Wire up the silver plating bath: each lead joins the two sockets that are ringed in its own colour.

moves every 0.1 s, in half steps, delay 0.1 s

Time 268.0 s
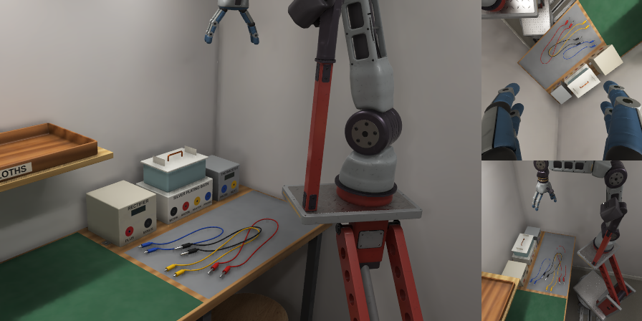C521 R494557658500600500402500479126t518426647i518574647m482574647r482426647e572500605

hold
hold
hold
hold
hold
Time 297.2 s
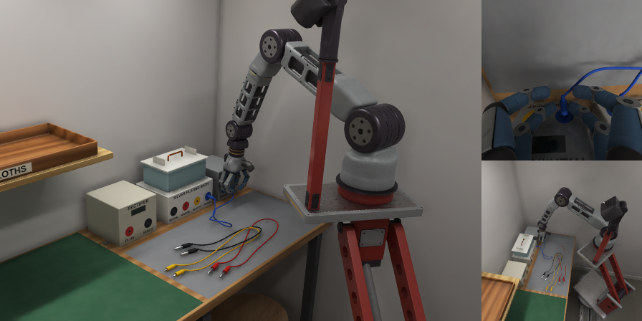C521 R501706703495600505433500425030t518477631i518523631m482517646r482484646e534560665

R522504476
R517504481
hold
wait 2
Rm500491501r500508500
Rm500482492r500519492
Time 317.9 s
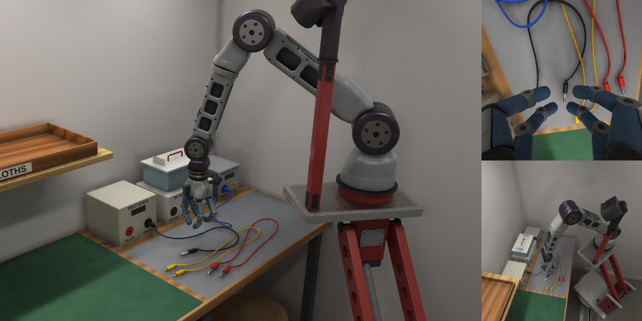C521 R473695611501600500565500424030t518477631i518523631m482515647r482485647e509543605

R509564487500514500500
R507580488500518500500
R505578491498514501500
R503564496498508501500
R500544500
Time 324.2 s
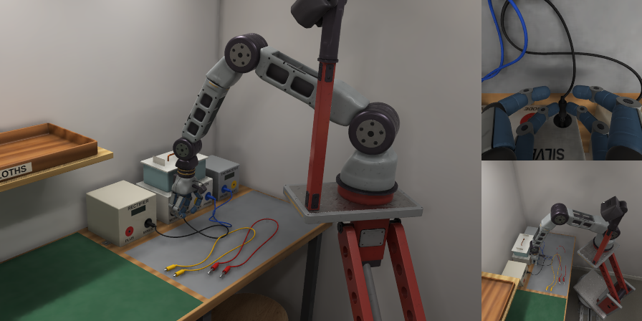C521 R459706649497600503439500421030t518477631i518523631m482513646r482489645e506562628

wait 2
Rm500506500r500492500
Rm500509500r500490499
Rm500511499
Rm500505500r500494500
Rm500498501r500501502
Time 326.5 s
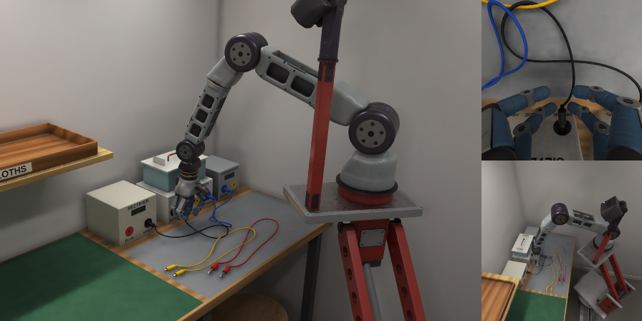C521 R462707647496600503439500421030t518477631i518523631m482513647r482487646e506561627

Rm500482491r500518491
Rm500482491r500518491
hold
hold
hold
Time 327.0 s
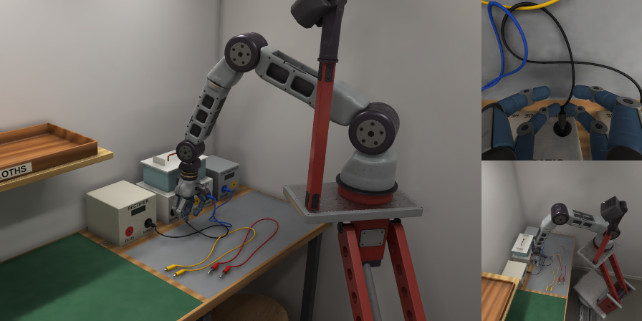C521 R462707646496600503439500421030t518477631i518523631m482509645r482491644e506561627

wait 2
R498500501
hold
R493500503
R486498509
R482496513
R481494516
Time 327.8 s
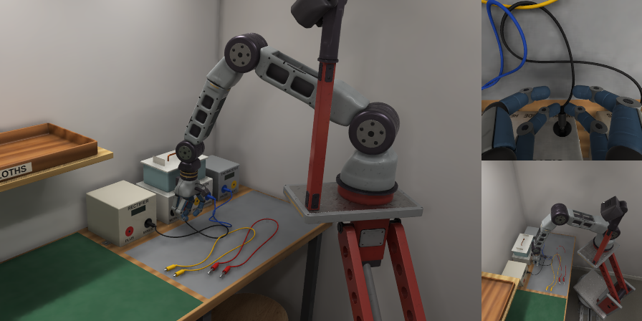C521 R461708647497600503439500421030t518477631i518523631m482509645r482491644e505562628

R479494517
R479494517
R482496513
hold
R489498505
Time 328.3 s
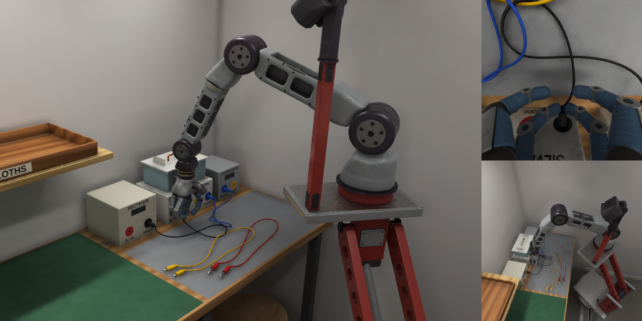C521 R460708648498600502439500421030t518477631i518523631m482510645r482492644e505563628

R495498503
R496498502
hold
hold
Rm500510499r500490499
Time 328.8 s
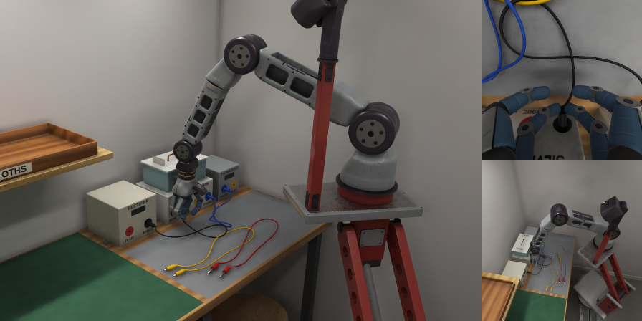C521 R460708648497600503439500421030t518477631i518523631m482509645r482492644e505562628

Rm500509498r500491498
hold
Rm500508500r500492500
Rm500501502r500499503
Rm500497503r500503503
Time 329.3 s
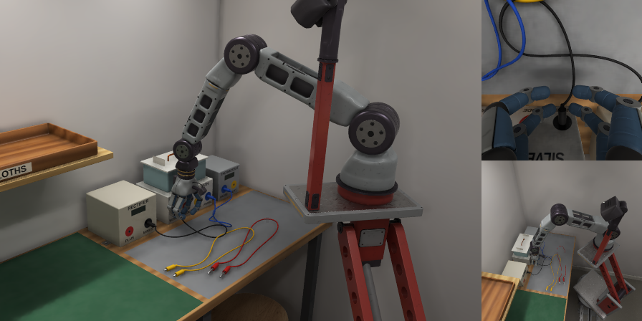C521 R459707649496600503439500421030t518477631i518523631m482520644r482481643e505562628

hold
Rm500496502r500503502
hold
hold
Rm500499500
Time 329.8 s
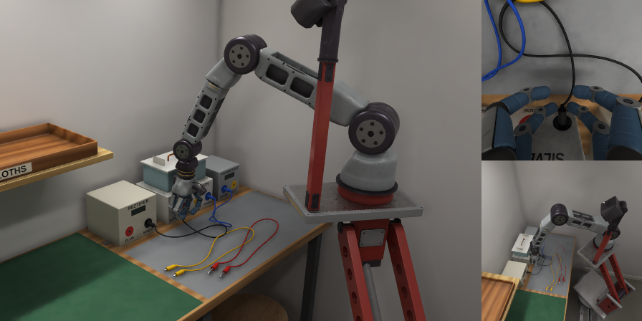C521 R459707649496600503439500421030t518477631i518523631m482515647r482485646e505562628

hold
R501498497
R506480490
R515462480500498500500
R523448456499488498500
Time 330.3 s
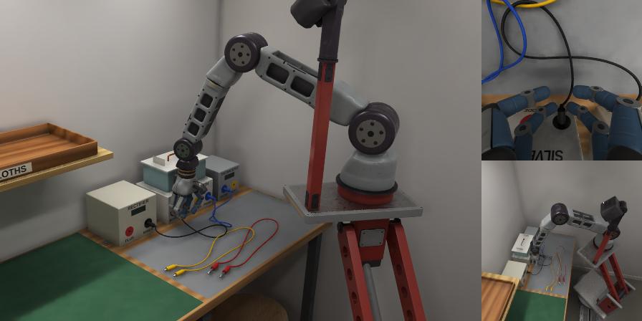C521 R461704646496600503439500421030t518477631i518523631m482515647r482485647e506558627

R532448433497474495500
R528456420497456495500
R519466420497440495500
R508474420497430495500
R499476420498428496500
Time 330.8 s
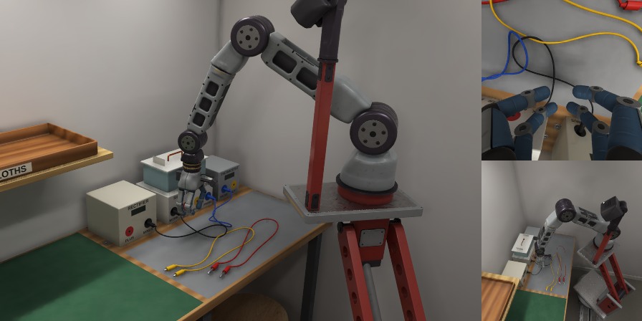C521 R466693628499600500477500403030t518477631i518523631m482515647r482485647e509546615

R490482420499430498500
R486484420500430500500
R483490419500430500500
R481494420500430500500
R479498421500430500500
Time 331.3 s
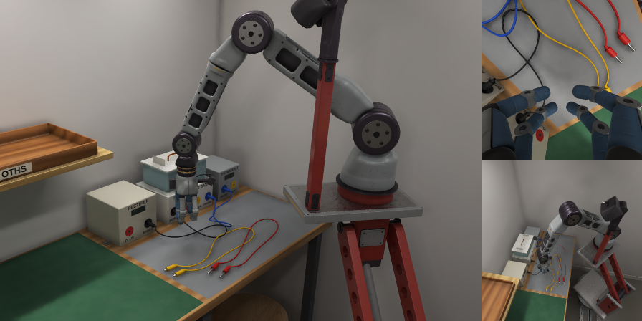C521 R463690607500600500538500408030t518477631i518523631m482515647r482485647e508543601

R479504421500434500500
R482510422500446500500
R487514428500458500500
R494514441500474500500
R496512455498488501500
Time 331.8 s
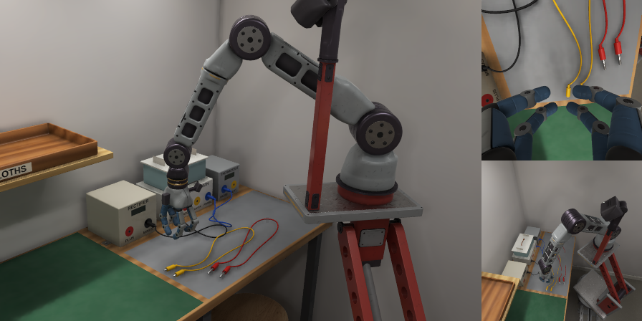C521 R459692588500600501574500433030t518477631i518523631m482515647r482485647e506546589

R499508474
hold
hold
hold
R500520500500504500500
R501542497500508500500
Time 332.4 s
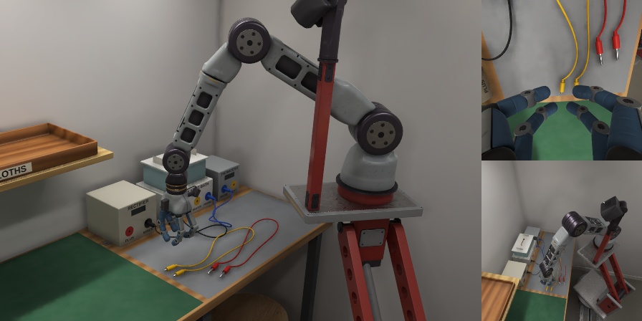C521 R459693585499600500575500434030t518477631i518523631m482515647r482485647e505548587

R503568496501514497500
R505578496500518500500
R503578496500514500500
R502562499500508500500
R500544500
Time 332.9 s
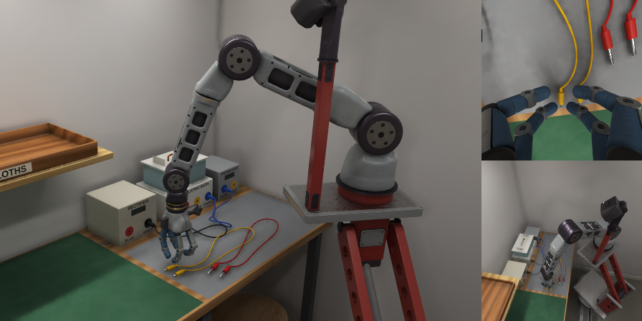C521 R460711584500600500567500426030t518477631i518523631m482515647r482485647e498562586

R500532500
R500524500
R502522499
Rr500501501
R502520499m500499502
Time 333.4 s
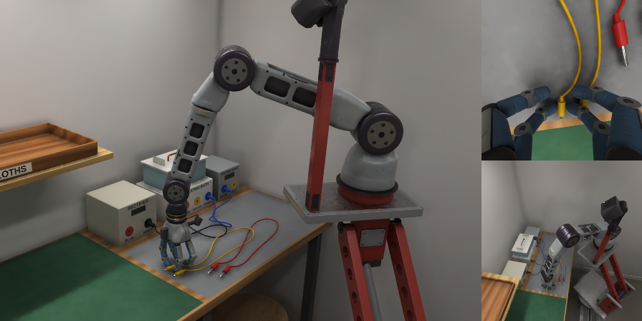C521 R460716584500600500566500425030t518477631i518523631m482515645r482485645e496565586

Rm500498503r500501503
Rm500495502r500503502
Rm500491501r500511500
Rm500481492r500519492
hold
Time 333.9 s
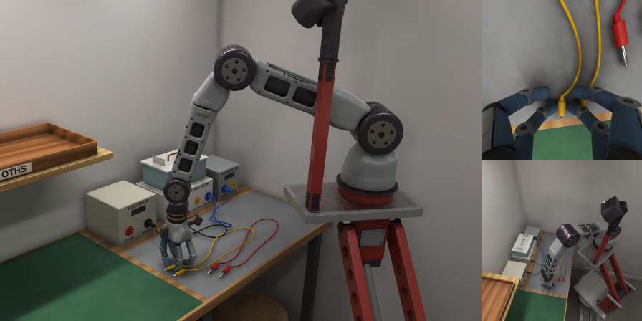C521 R460715584499600499566500425030t518477631i518523631m482515647r482486647e496565586

hold
hold
hold
hold
hold
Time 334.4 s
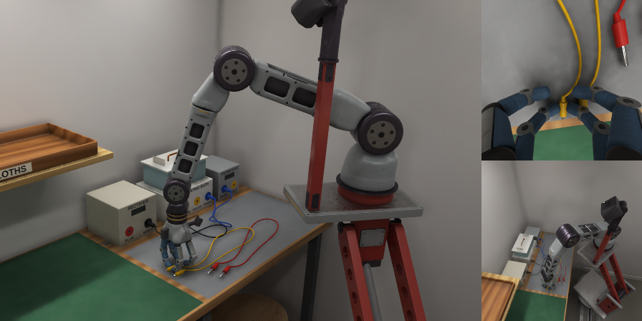C521 R460716584500600499567499425030t518477631i518523631m482514645r482490645e496565586

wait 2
R501508502
R501498502
R502482504
R503464505r500516492
R505438520500504500500r500517492
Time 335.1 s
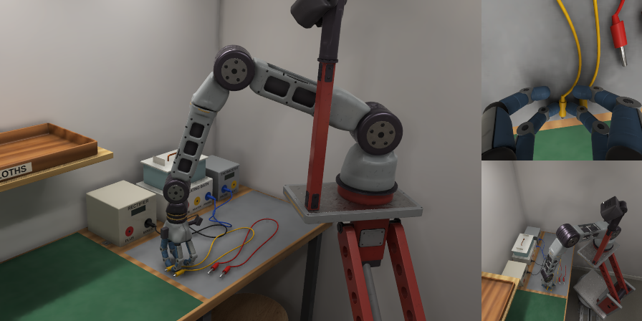C521 R460714584500600500567500425030t518477631i518523631m482513646r482490645e497562586

R511422537500512500500r500518491
R525422561500526500500
R537436580502538499500m500483492
R545456594502548499500
R548472595500554500500
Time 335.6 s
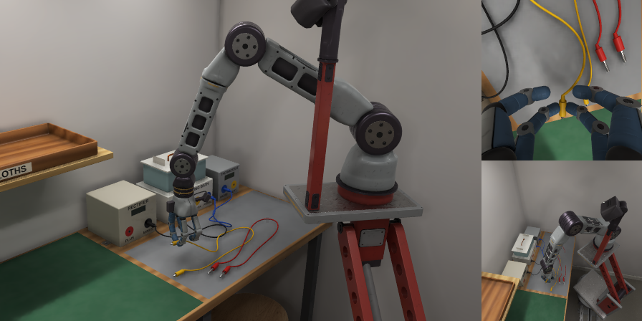C521 R466696598500600500550500413030t518477631i518523631m482513646r482490645e506546597

R550484594499556498500
R550490594499556498500
R549494592502556499500
R548498595502556499500
R544504594500556500500
